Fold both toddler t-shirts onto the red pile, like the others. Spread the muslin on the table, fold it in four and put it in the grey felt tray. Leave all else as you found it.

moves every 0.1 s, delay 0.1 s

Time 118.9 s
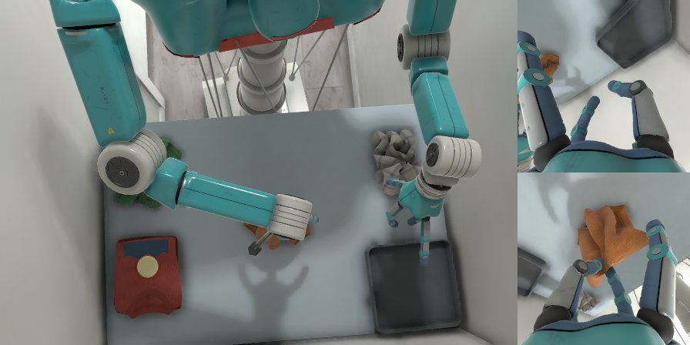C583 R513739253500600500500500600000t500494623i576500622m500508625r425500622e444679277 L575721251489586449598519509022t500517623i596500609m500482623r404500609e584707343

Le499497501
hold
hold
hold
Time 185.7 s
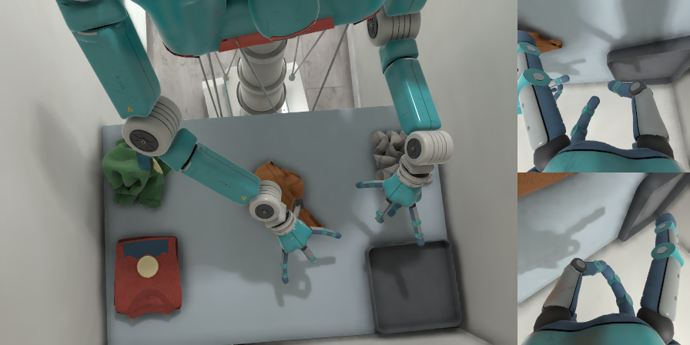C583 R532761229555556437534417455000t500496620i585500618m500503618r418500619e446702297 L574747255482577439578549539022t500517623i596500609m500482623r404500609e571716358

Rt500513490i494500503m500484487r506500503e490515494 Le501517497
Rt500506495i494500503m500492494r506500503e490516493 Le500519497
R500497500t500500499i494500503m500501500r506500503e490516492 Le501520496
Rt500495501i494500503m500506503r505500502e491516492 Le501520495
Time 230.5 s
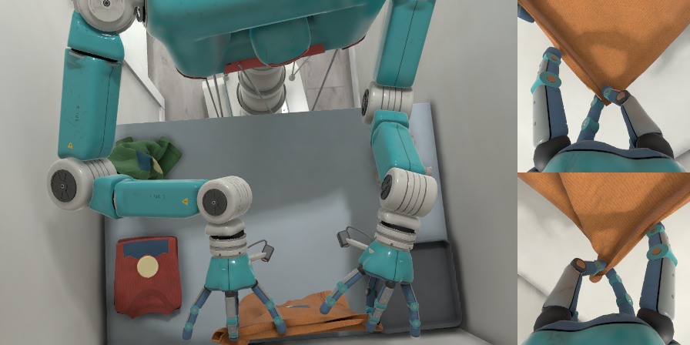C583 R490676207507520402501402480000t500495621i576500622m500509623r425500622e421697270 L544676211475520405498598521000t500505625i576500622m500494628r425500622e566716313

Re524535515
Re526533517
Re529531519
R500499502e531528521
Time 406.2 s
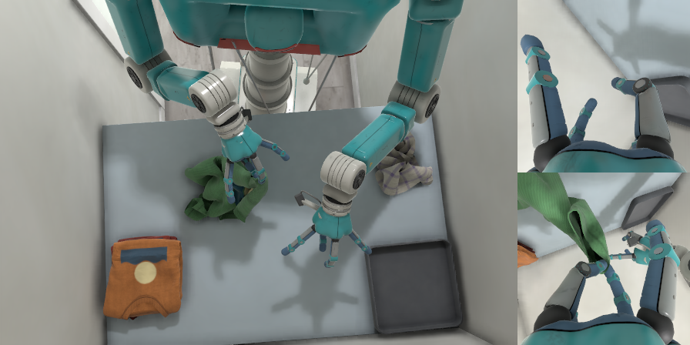C583 R499722274541562433550423460000t500498622i575500622m500505624r425500622e434739341 L536737233492562422490578562035t500524623i592500612m500476623r404500609e587733321

hold
hold
hold
hold
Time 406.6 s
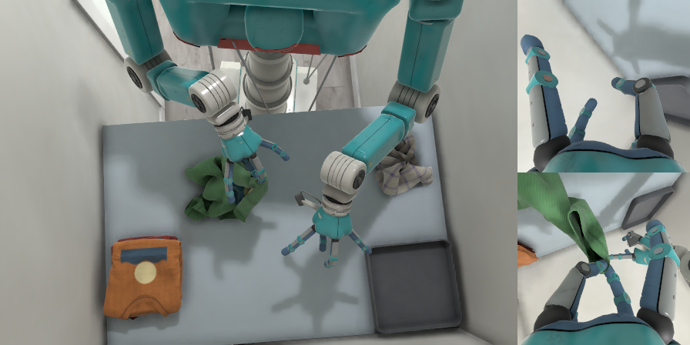C583 R499722274541562433550423460000t500498622i575500622m500505624r425500622e434739341 L536737233492562422490578562035t500524623i592500612m500476623r404500609e587733321

hold
hold
hold
hold
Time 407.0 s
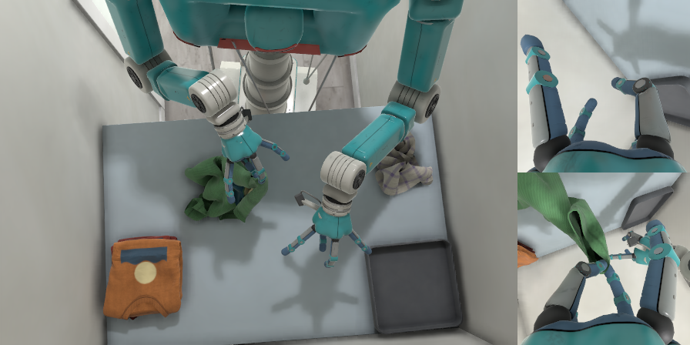C583 R499722274541562433550423460000t500498622i575500622m500505624r425500622e434739341 L536737233492562422490578562035t500524623i592500612m500476623r404500609e587733321

hold
hold
hold
hold
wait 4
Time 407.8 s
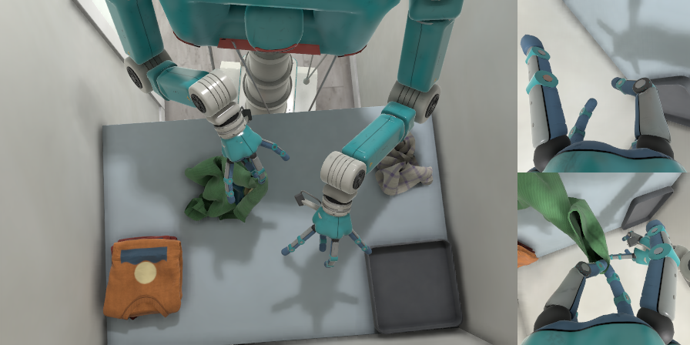C583 R499722274541562433550423460000t500498622i575500622m500505624r425500622e434739341 L536737233492562422490578562035t500524623i592500612m500476623r404500609e587733321

hold
hold
hold
hold
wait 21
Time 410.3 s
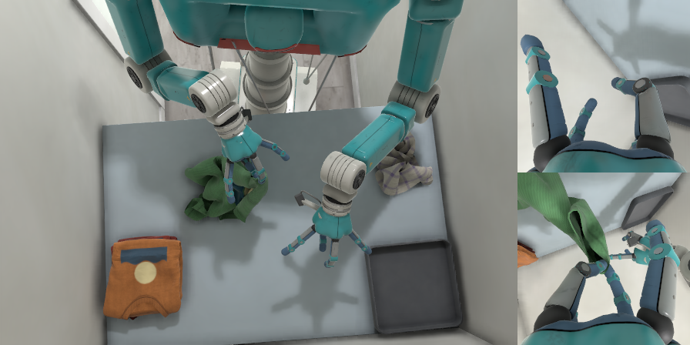C583 R499722274541562433550423460000t500498622i575500622m500505624r425500622e434739341 L536737233492562422490578562035t500524623i592500612m500476623r404500609e587733321

hold
hold
hold
hold
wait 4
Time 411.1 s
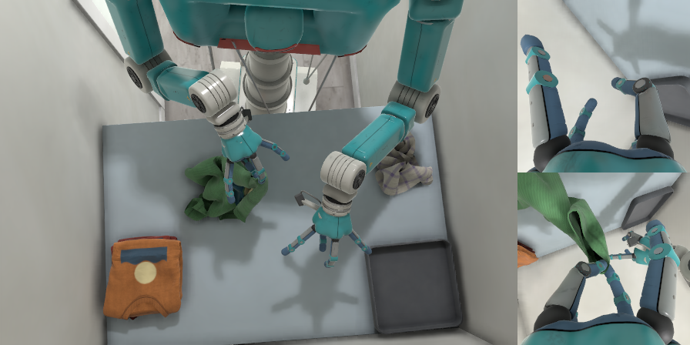C583 R499722274541562433550423460000t500498623i575500622m500505624r425500622e434739341 L536737233492562422490578562035t500524623i592500612m500476623r404500609e587733321

hold
hold
hold
hold
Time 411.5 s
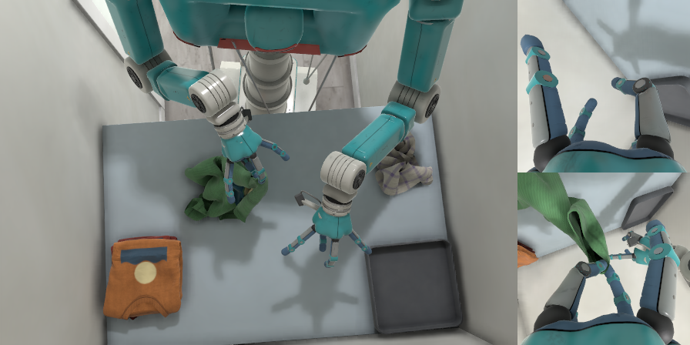C583 R499722274541562433550423460000t500498623i575500622m500505624r425500622e434739341 L536737233492562422490578562035t500524623i592500612m500476623r404500609e587733321

hold
hold
hold
hold
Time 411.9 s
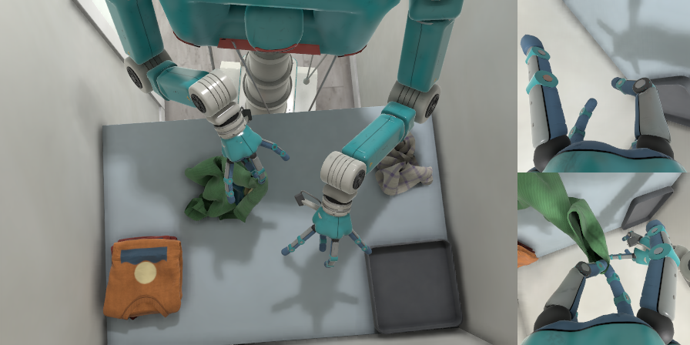C583 R499722274541562433550423460000t500498623i575500622m500505624r425500622e434739341 L536737233492562422490578562035t500524623i592500612m500476623r404500609e587733321

hold
hold
hold
hold
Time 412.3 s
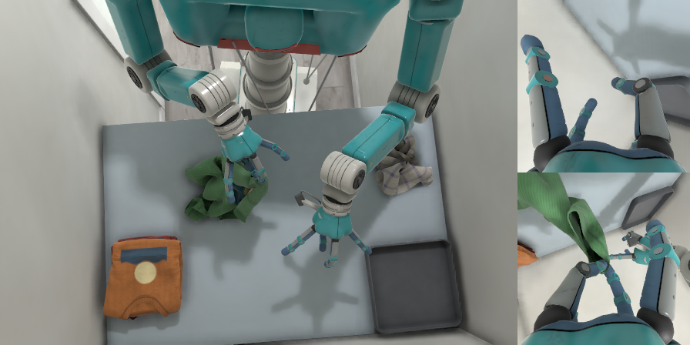C583 R499722274541562433550423460000t500498623i575500622m500505624r425500622e434739341 L536737233492562422490578562035t500524623i592500612m500476623r404500609e587733321

hold
hold
hold
hold
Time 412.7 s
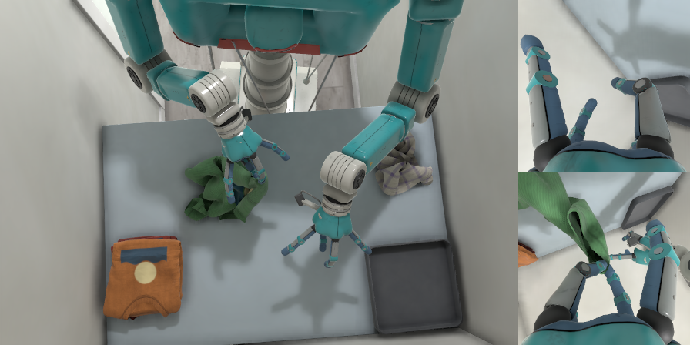C583 R499722274541562433550423460000t500498623i575500622m500505624r425500622e434739341 L536737233492562422490578562035t500524623i592500612m500476623r404500609e587733321

hold
hold
hold
hold
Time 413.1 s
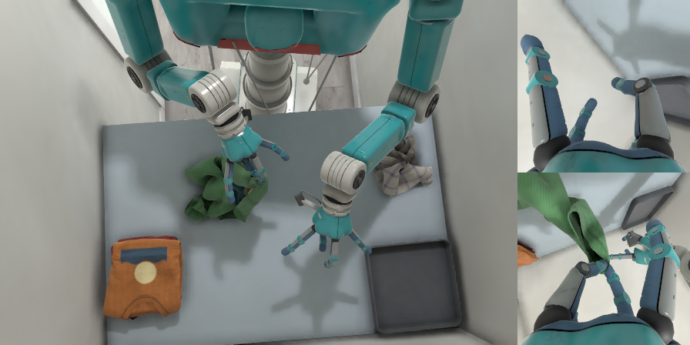C583 R499722274541562433550423460000t500498623i575500622m500505624r425500622e434739341 L536737233492562422490578562035t500524623i592500612m500476623r404500609e587733321

hold
hold
hold
hold
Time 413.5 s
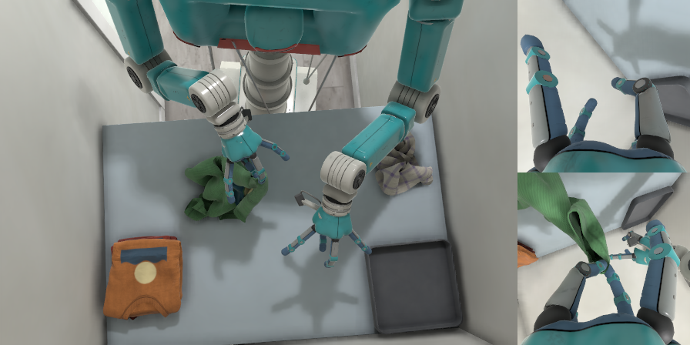C583 R499722274541562433550423460000t500498623i575500622m500505624r425500622e434739341 L536737233492562422490578562035t500524623i592500612m500476623r404500609e587733321

hold
hold
hold
hold
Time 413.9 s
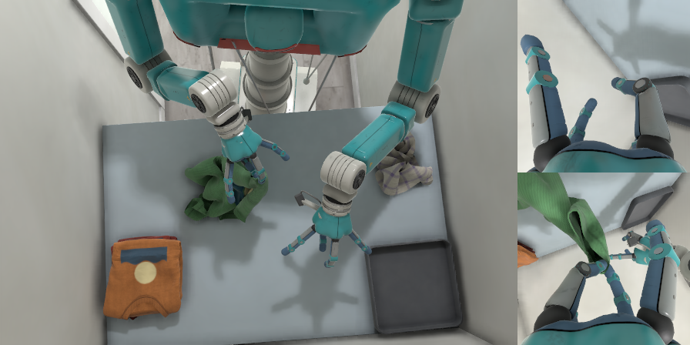C583 R499722274541562433550423460000t500498623i575500622m500505624r425500622e434739341 L536737233492562422490578562035t500524623i592500612m500476623r404500609e587733321

hold
hold
hold
hold
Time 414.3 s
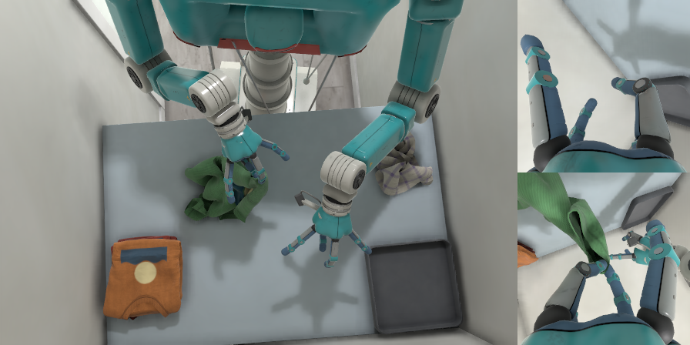C583 R499722274541562433550423460000t500498623i575500622m500505624r425500622e434739341 L536737233492562422490578562035t500524623i592500612m500476623r404500609e587733321

hold
hold
hold
hold
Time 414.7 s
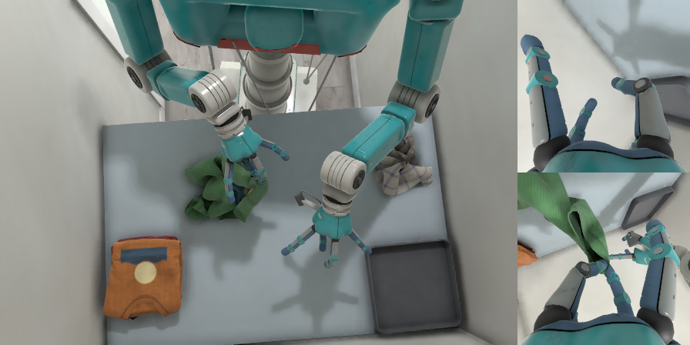C583 R499722274541562433550423460000t500498623i575500622m500505624r425500622e434739341 L536737233492562422490578562035t500524623i592500612m500476623r404500609e587733321

hold
hold
R498494499499501499500
R496487496497503498500
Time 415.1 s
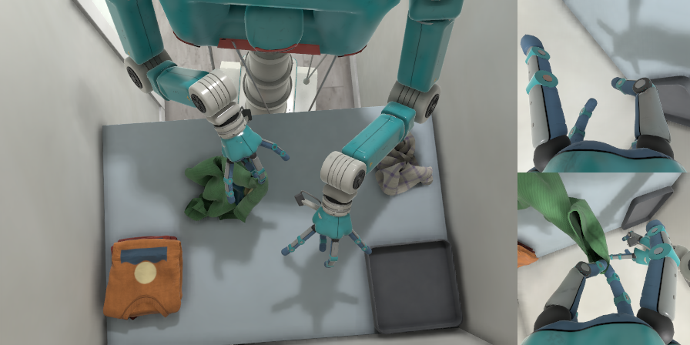C583 R499722274541562433550423460000t500498623i575500622m500505624r425500622e434739341 L536737233492562422490578562035t500524623i592500612m500476623r404500609e587733321

R494480493495505497500
R492474491493507496500
R490468488491509495500
R489465487491509495500
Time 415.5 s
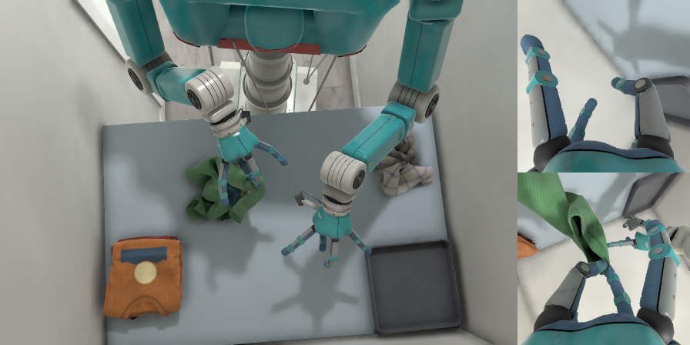C583 R496713270538554424542418462000t500498623i575500622m500505624r425500622e436738338 L536737233492562422490578562035t500524623i592500612m500476623r404500609e587733321

R490464487491509495500
R490464487490510495500
R491463487490509495500
R492463486490508494500
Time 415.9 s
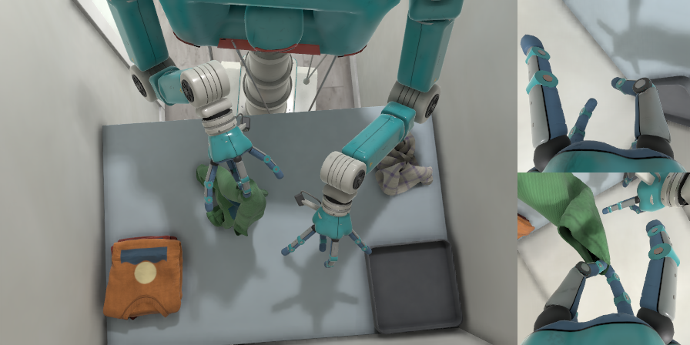C583 R491698264530540413531410469000t500497623i575500622m500505624r425500622e440735333 L536737233492562422490578562035t500524623i592500612m500476623r404500609e587733321

R492464486489505495500
R492464486488503496500
R492463487488502496500
R492464487488502496500
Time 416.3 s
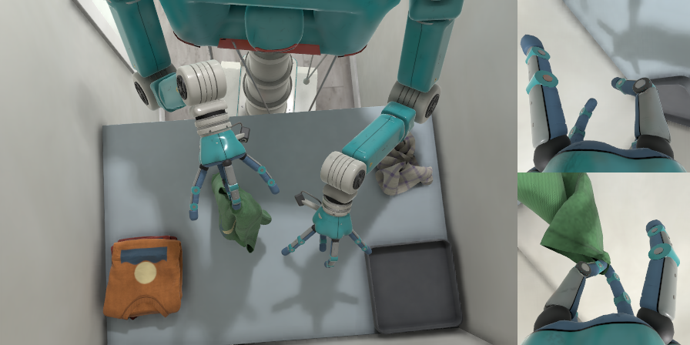C583 R487682258526523406522404483000t500497623i575500622m500505624r425500622e441731326 L536737233492562422490578562035t500524623i592500612m500476623r404500609e587733321

R493464486488502496500
R494463486488502497500
R494463486489502497500
R494464487489502496500
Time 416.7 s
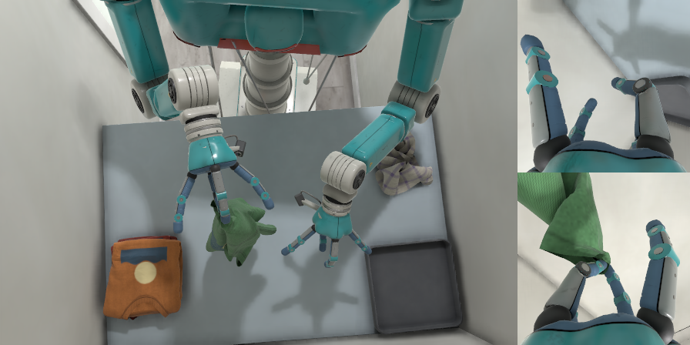C583 R484666251524505403517401499000t500497623i575500622m500505624r425500622e441726319 L536737233492562422490578562035t500524623i592500612m500476623r404500609e587733321

R495467488489502496500
R496470490490501497500t500532469
R498476492492501498500
R499484495495501498500
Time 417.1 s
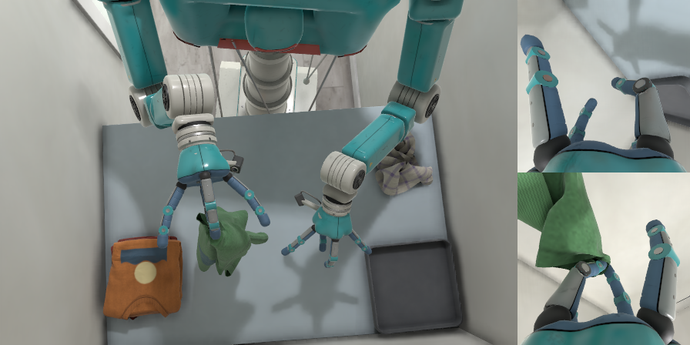C583 R482652246522490403512402513000t500497623i575500622m500505624r425500622e442722314 L536737233492562422490578562035t500524623i592500612m500476623r404500609e587733321

R499491498
R499496501499500500500
hold
hold
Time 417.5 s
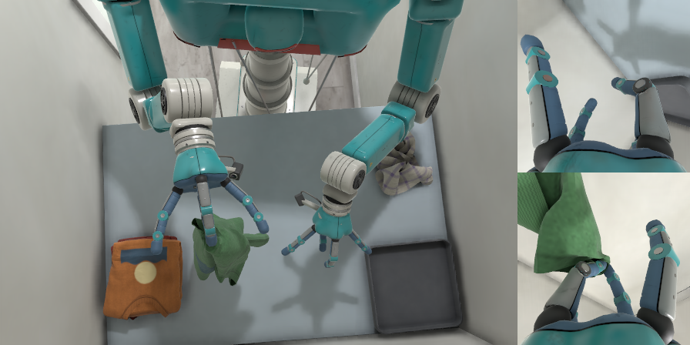C583 R482650245521486403511402516000t500497623i575500622m500505624r425500622e442721314 L536737233492562422490578562035t500524623i592500612m500476623r404500609e587733321

hold
hold
hold
hold
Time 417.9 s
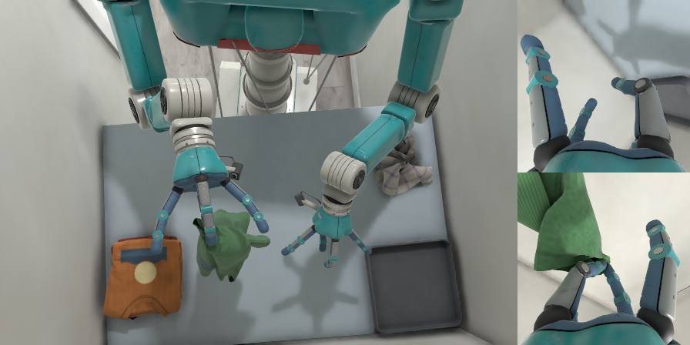C583 R482650245521486403511402516000t500497623i575500622m500505624r425500622e442721314 L536737233492562422490578562035t500524623i592500612m500476623r404500609e587733321

hold
hold
hold
hold
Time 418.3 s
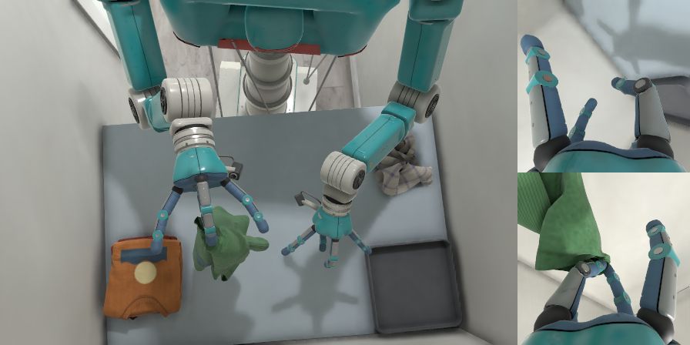C583 R482650245521486403511402516000t500497623i575500622m500505624r425500622e442721314 L536737233492562422490578562035t500524623i592500612m500476623r404500609e587733321

hold
hold
hold
hold
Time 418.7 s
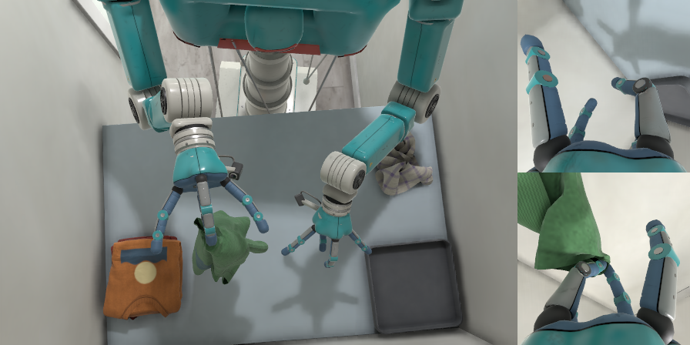C583 R482650245521486403511402516000t500497623i575500622m500505624r425500622e442721314 L536737233492562422490578562035t500524623i592500612m500476623r404500609e587733321

hold
hold
hold
hold
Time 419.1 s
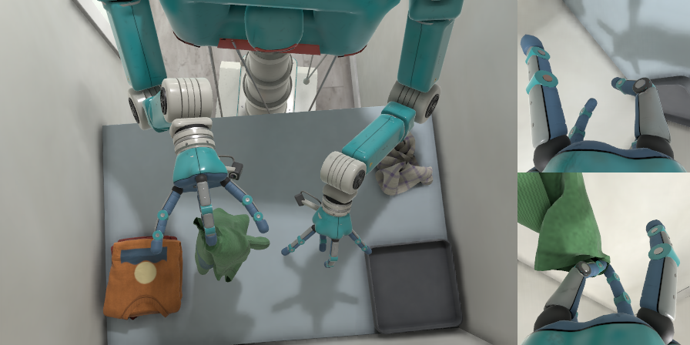C583 R482650245521486403511402516000t500497623i575500622m500505624r425500622e442721314 L536737233492562422490578562035t500524623i592500612m500476623r404500609e587733321

hold
hold
hold
hold
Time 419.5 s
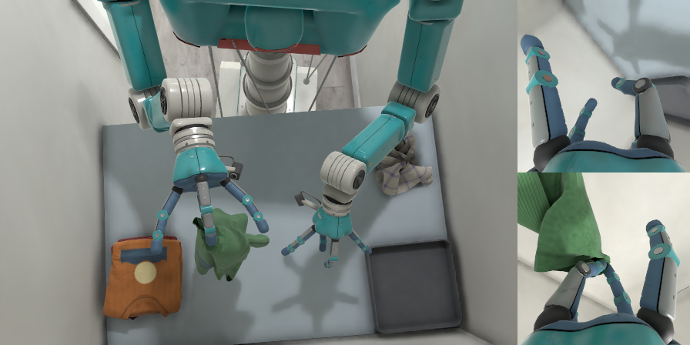C583 R482650245521486403511402516000t500497623i575500622m500505624r425500622e442721314 L536737233492562422490578562035t500524623i592500612m500476623r404500609e587733321

hold
hold
hold
hold
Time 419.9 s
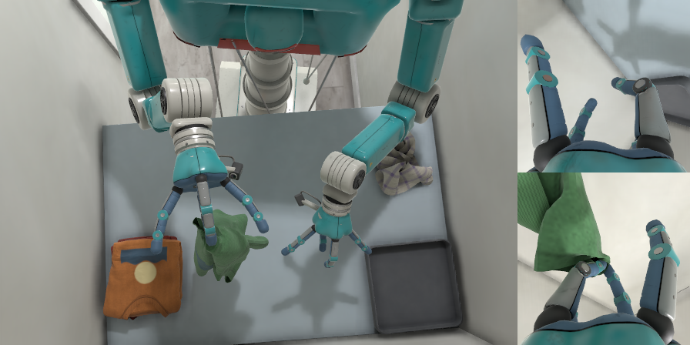C583 R482650245521486403511402516000t500497623i575500622m500505624r425500622e442721314 L536737233492562422490578562035t500524623i592500612m500476623r404500609e587733321

hold
hold
hold
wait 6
R502499492
